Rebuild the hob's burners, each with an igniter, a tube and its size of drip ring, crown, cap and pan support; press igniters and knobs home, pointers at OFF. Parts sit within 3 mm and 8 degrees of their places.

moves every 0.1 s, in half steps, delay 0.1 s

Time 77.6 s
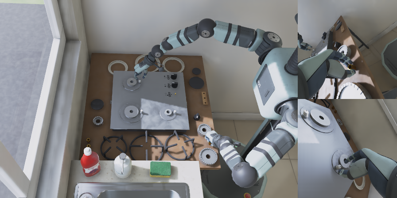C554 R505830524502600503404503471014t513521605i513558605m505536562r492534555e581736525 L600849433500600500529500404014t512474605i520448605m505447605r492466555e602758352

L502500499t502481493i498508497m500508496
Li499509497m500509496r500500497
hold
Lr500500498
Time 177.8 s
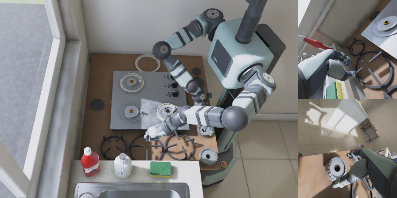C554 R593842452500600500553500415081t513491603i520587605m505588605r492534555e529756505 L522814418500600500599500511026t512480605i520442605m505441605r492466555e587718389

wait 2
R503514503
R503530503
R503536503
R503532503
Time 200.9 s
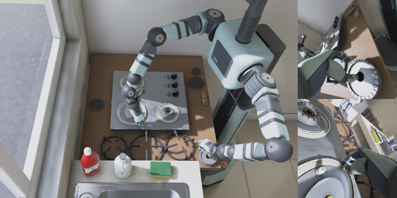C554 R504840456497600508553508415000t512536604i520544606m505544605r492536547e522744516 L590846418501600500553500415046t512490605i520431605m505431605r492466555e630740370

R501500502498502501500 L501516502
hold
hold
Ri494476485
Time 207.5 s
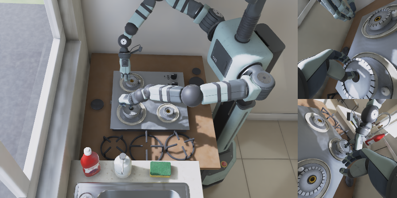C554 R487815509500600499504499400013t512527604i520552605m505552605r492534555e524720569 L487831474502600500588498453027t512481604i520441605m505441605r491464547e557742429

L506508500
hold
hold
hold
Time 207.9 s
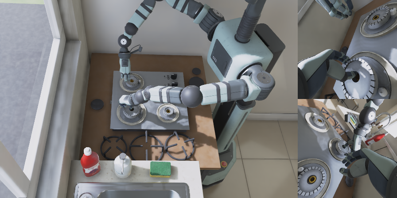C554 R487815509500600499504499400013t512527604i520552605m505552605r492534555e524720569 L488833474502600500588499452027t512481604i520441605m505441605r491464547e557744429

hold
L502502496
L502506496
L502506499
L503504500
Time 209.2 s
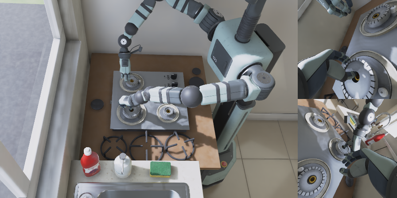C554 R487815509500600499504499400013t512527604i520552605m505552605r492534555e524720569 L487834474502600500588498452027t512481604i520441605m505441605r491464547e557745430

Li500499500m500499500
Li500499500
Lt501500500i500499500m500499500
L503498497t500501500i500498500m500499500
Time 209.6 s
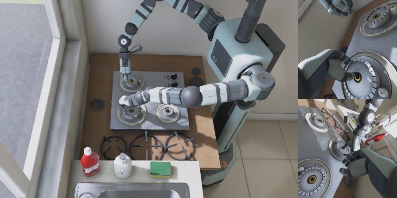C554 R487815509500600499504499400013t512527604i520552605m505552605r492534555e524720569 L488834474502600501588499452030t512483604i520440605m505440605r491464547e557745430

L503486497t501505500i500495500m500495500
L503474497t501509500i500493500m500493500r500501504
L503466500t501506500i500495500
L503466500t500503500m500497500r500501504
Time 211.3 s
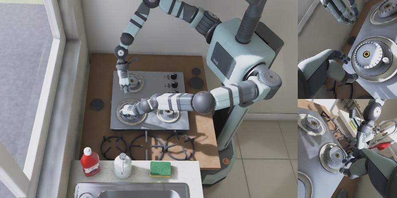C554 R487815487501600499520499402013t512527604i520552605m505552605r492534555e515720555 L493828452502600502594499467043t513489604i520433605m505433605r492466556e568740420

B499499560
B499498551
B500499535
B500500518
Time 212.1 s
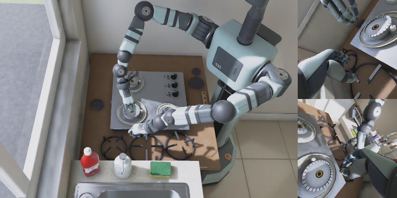C554 R492815462501600499537499407013t512527604i520552605m505552605r492534555e506720531 L505828429501600502599499485043t513489604i520433605m505433605r492466556e586740410

hold
R482506513500508500500t500497500i500503500m500503500
R454514529500518500500t500494500i500507500m500507500
R427522547500536500500t500490500i500510500m500510500
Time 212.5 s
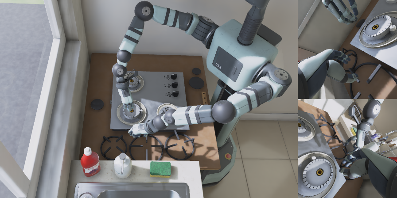C554 R489816464501600500534499406015t512525604i520553605m505553605r492534555e506721532 L505828429501600502599499485043t513489604i520433605m505433605r492466556e586740410

R407528558500554500500t500489500i500511500m500511500
R395532565501568502500t500488500i500511500m500511500
R393534565501576502500t500488500i500511500m500511500
R394534564501580502500t500488500i500512500m500512500
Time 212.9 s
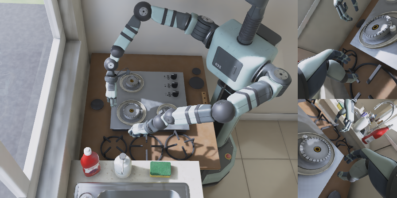C554 R468822476501600500493500400040t512513604i520566605m505566605r492534555e505727539 L505828429501600502599499485043t513489604i520433605m505433605r492466556e586740410

R397540564500578500500t500488500i500512500m500512500
R413560553500570500500t501488500i500512500m500512500
R434578540501558502500t501488500i500510500m500511500
R466574521501538502500t501489499i500510499m500511500
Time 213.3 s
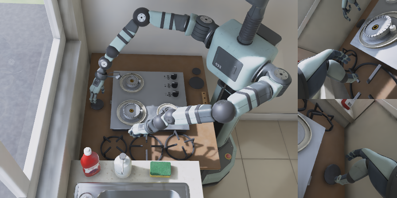C554 R447834489501600500442500418070t512499604i520581605m505580605r492534555e504737541 L505828429501600502599499485043t513489604i520433605m505433605r492466556e586740410

R491562508500522500500
R503536497
R506518498
R504506499500500503500
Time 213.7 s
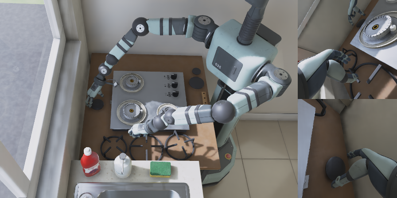C554 R444845491501600500431501428081t513490604i520589604m505589605r492534555e504747536 L505828429501600502599499485043t513489604i520433605m505433605r492466556e586740410

hold
hold
hold
R507504499
R512512498
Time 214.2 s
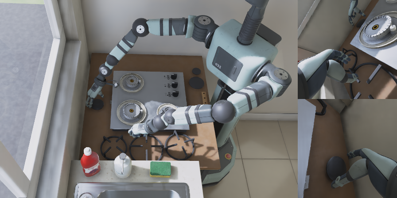C554 R444846491500600500431500428081t513490603i520589604m505589605r492534555e504748535 L505828429501600502599499485043t513489604i520433605m505433605r492466556e586740410

R510520499
R506522498
R504522499
R506518500
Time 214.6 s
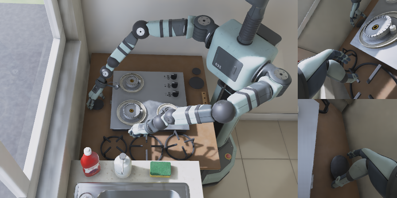C554 R445850490500600500431500427081t513490603i520589604m505589605r492534555e504752534 L505828429501600502599499485043t513489604i520433605m505433605r492466556e586740410

R506510500
hold
hold
hold
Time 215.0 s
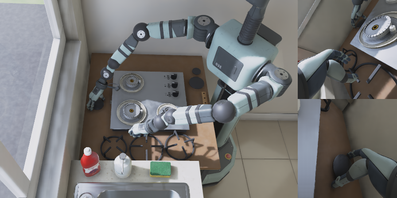C554 R445852490499600500431499428081t513490603i520589604m505590605r492534555e505754533 L505827429501600502599499485043t513489604i520433605m505433605r492466556e586740410

Rt500503501i500494501m500496500
R504502502t500504501i500493501m500494500
R504500502i500493500
Rt500504501i500495500m500493501
Rt499506501i500495500m500493501
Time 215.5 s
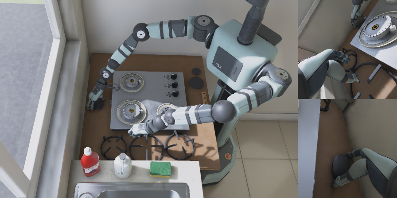C554 R445852490499600500431499427081t513492604i520582605m505588604r492534555e505754533 L505828429501600502599499485043t513489604i520433605m505433605r492466556e586740410

R507500502t499507501i500494501
Ri500494500
Rt500501500i500499500m500494500
R504500502
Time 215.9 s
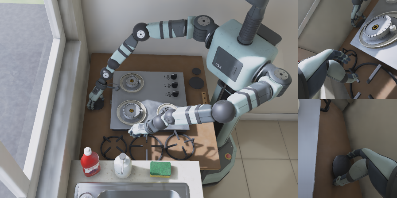C554 R445852490499600500431499427074t512495604i520577605m505585605r492534555e505754533 L505828429501600502599499485043t513489604i520433605m505433605r492466556e586740410

Ri500501500
Rm500494500
Rm500494501
Rm500494501
Rm500494501
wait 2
Rm500495500
hold
Ri500499500m500499500
Rt500509501i500496500m500497500r500500499
Rt500516502i499492501m500493500r500500498
R505500503t501520502i499490501m500490500
Rr500500497
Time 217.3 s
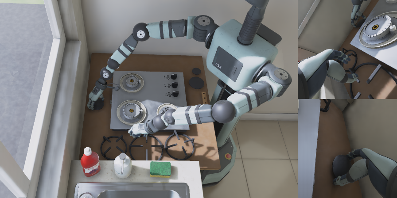C554 R445852490499600500431499427069t512497604i520578605m505579605r492534555e505754533 L505828429501600502599499485043t513489604i520433605m505433605r492466556e586740410

Rt501518501i499489500m500490499
Rr500500498
Rr500500498
Rm500491500r500500498
R504494502
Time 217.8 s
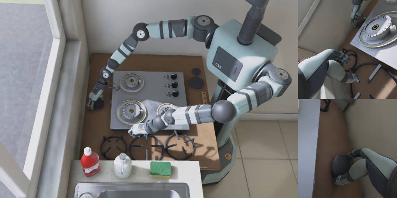C554 R445852490499600500431499427068t512497605i520577605m505577605r492534551e505754533 L505828429501600502599499485043t513489604i520433605m505433605r492466556e586740410

R504482502r500500498
R503464500
R504444499
R506426510500490500500r500501499
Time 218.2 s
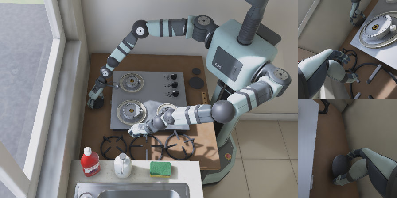C554 R445848490500600500431500428068t512497605i520577605m505577605r492534549e504750534 L505828429501600502599499485043t513489604i520433605m505433605r492466556e586740410

R508408528500470500500
R514416551500454500500 L504498502
R521440568500444500500
R531464579502438499500r500501499
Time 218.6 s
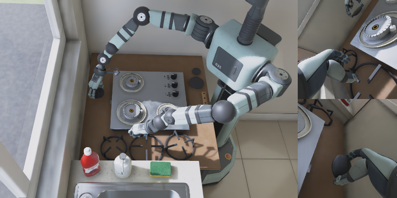C554 R447831498500600500450500413068t512497605i520577605m505577605r492535548e505738544 L505828429501600502599499485043t513489604i520433605m505433605r492466556e586740410

R540478581502438499500
R556486578500444500500
R576486580501450502500
R591484570501466502500e528462558
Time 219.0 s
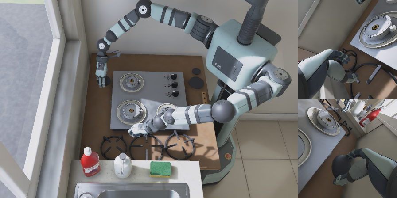C554 R456828515500600500492500400068t512497605i520577605m505577605r492536547e508734553 L505828429501600502599499485043t513489604i520433605m505433605r492466556e586740410

R601484551
R608486531
R611488513
R605492503
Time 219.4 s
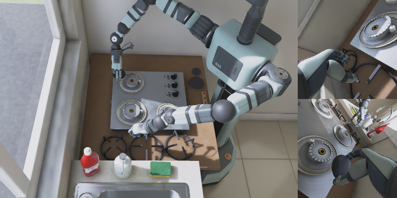C554 R478825524500600500503500400068t512497605i520577605m505577605r492536547e515724566 L505828429501600502599499485043t513489604i520433605m505433605r492466556e586740410

R583500495
R556508495e499486490
R529510497e492500488
R510510499e491506489
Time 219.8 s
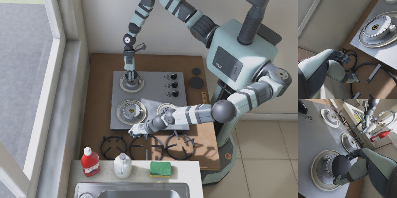C554 R493826524500600501502501400068t513497605i520577605m505577605r492536547e519717568 L505828429501600502599499485043t513489604i520433605m505433605r492466556e586740410

R502504499
R503502500
R503498500
hold
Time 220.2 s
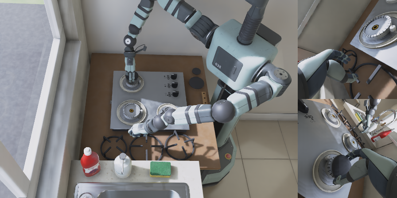C554 R493828524500600501502501400068t513497605i520577605m505577605r492536547e518718567 L505828429501600502599499485043t513489604i520433605m505433605r492466556e586740410

hold
R505502493503498500500
R507510489
R505514490503500500500
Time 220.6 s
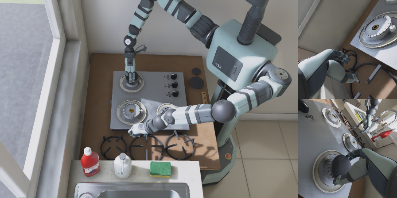C554 R493828523500600502503502400068t513497605i520577605m505577605r492536547e518718567 L505828429501600502599499485043t513489604i520433605m505433605r492466556e586740410

R503516495
R503512497
R504506499
R504500499
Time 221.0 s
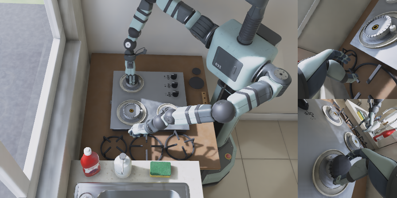C554 R493832522500600503503503400068t513497605i520577605m505577605r492536547e516721566 L505828429501600502599499485043t513489604i520433605m505433605r492466556e586740410

hold
hold
R503498500t499518501i500491501r500501500
hold
hold
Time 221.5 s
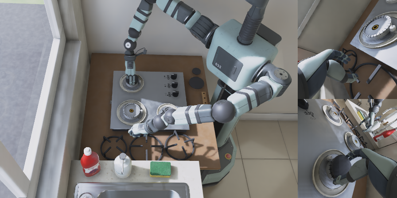C554 R494832522500600503503503400068t512497605i520577605m505577605r492536547e516721566 L505828429501600502599499485043t513489604i520433605m505433605r492466556e586740410

hold
R504502502501500502500
R504506502
R503506500t502518501i499490500
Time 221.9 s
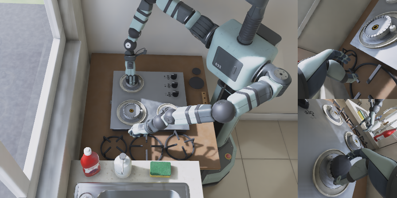C554 R494833522500600503503503400068t511497605i521577606m505577605r492537547e516722566 L505828429501600502599499485043t513489604i520433605m505433605r492466556e586740410

R502504499
R503504500
hold
hold
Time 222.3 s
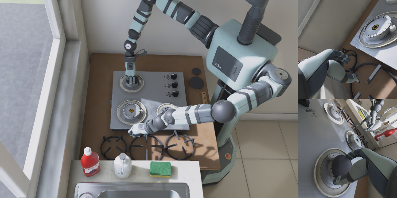C554 R494835522500600503503503400068t512497605i520577605m505577605r492537547e516723566 L505828429501600502599499485043t513489604i520433605m505433605r492466556e586740410

R503498500
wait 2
R503498500t501514501i499493500m500493499
R503500500t500505501i500498500m500498500
Rt500499500i500501500m500501500
hold
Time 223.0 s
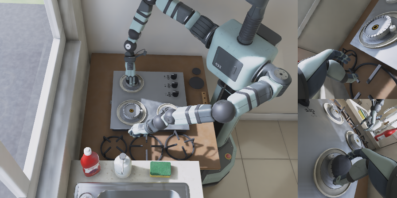C554 R494835522500600503503503400068t513496605i520577605m505577605r492537547e516724566 L505828429501600502599499485043t513489604i520433605m505433605r492466556e586740410

R503496500i500501500m500501500
R504492499t500499500i500501500m500501500
R504482499t500497500i500503500m500503500
R503474500t500494499i500508500m500508500r500499502
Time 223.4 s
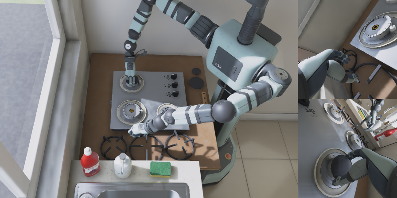C554 R494835522500600503503503400072t512495604i521579605m505579605r492537547e516723566 L505828429501600502599499485043t513489604i520433605m505433605r492466556e586740410

R504470502t500496499m500508500r500499504
R504470502t500499500r500499504
R503480500i499501500r500499505
Rt500502501r500499504
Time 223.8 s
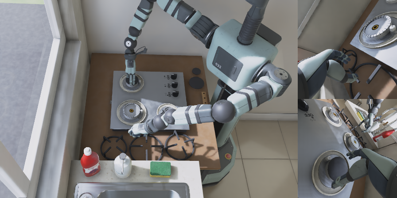C554 R494829522500600503503503400081t512490603i521587605m505586605r492535550e517718565 L505828429501600502599499485043t513489604i520433605m505433605r492466556e586740410

Rr500499504
Rr500499502
hold
Rt500499500i499500500m500495500
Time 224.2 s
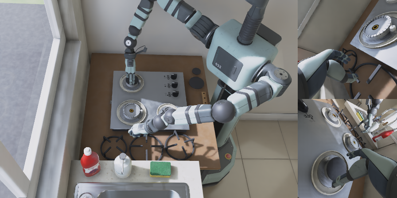C554 R494828522500600503503503400081t512492604i520587605m505587605r492534555e517717565 L505828429501600502599499485043t513489604i520433605m505433605r492466556e586740410

Ri497501500m499476495
Rt500498499i494501499m499456478
Ri494502499m500457463
Rm501473466
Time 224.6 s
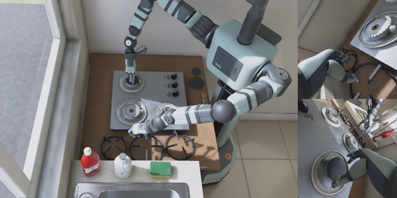C554 R494828522500600503503503400067t512491604i516586605m504554594r492534555e517717565 L505828429501600502599499485043t513489604i520433605m505433605r492466556e586740410

hold
Rt500499500
Rm500499495
Rm500500496
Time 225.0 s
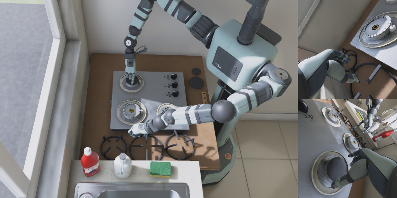C554 R494828522500600503503503400061t512489603i513589604m505537567r492534555e517717565 L505828429501600502599499485043t513489604i520433605m505433605r492466556e586740410

R503494500t500507502i500497501 L510492497
R503482500t500505501i500495501 L524478488
R511474491t500504501i500496501 L545460475
R525478471t500503500i500496501 L565440466
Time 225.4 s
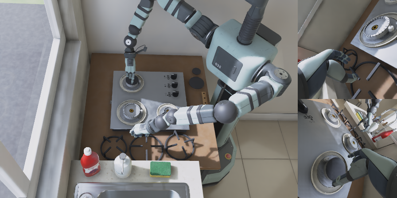C554 R494826522500600503503503400054t513494604i513585605m505537563r492534555e517716565 L508825428501600502599499485043t513489604i520433605m505433605r492466556e587738408

R540486445500498500500t500505501i500495501m500500499e495494488 L579426457498500501500
R555492422500494500500t500501500i500498500e489502481 L586420453
R564496406500492500500e481508472 L588420452
R572500399500492500500t500499500 L580426455500500500500
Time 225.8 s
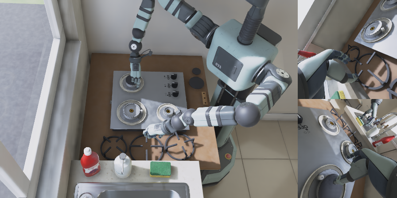C554 R503824509500600503506503400049t513497605i513581606m505537562r492534555e517714562 L524809418500600501599500485043t513489604i520433605m505433605r492466556e601722396

R574500395500492500500 L570436462
R574498395499490498500 L553452473
R574498392497490500500 L535468483
R572498394497488500500 L516486491
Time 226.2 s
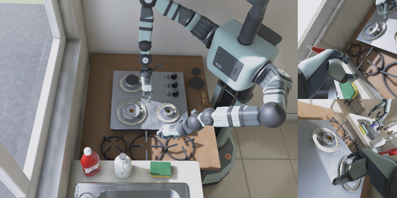C554 R518824486500600503512503401051t513496605i513582605m505537562r492534555e511716550 L537797411500600500599500485043t513489604i520433605m505433605r492466556e618711389

R575498394497488500500
R577498393499488498500
R577498396499488498500
R575498394497488500500e515512385 L504498502498500501500
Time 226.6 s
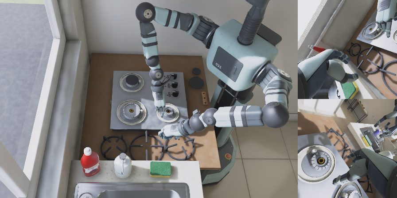C554 R533824464499600503521503402051t513496605i513582605m505537562r492534555e508717525 L538796411500600501599500485043t513489604i520433605m505433605r492466556e620710389

R574498395497490500500
R575498397497490500500
R574498395499490498500 L501498502
R572498397499490498500
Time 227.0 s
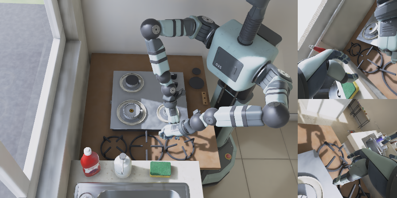C554 R549824441499600501529501404051t513496605i513582605m505537562r492534555e513719500 L539796411500600500599500485043t513489604i520433605m505433605r492466556e620710389

R570506401497492500500
R562524413498492501500
R550540432500494500500
R529550460e520558465
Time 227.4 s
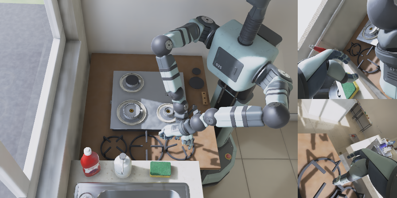C554 R563828420500600501535501406051t513496605i513582605m505537562r492534555e525724480 L539796410500600500599500485043t513489604i520433605m505433605r492466556e620710389

R511546485497498500500e504550486
R502530499
R498514504
hold
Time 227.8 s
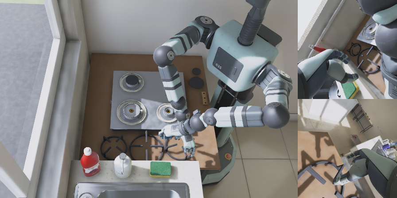C554 R565836416500600500536500407051t513496605i513582605m505537562r492534555e528733475 L538796410500600500599500485043t513489604i520433605m505433605r492466556e620710389

R500502503
hold
hold
hold
hold
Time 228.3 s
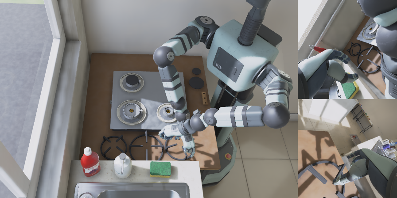C554 R565837416500600500536500407051t513496605i513582605m505537562r492534555e528734475 L539796410500600500599500485043t513489604i520433605m505433605r492466556e620710389

hold
hold
R498500504 L498500504
L497500505
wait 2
